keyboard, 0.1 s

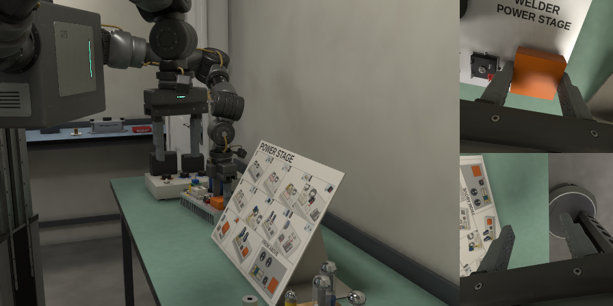R -100 177 910, 0 100 0, -88 0 -47, 60. L -28 425 1422, 0 100 1, 48 1 -87, 54. Base. Camera 490, 0 19 98, 100 1 0

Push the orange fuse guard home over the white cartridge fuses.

L> s1 x10
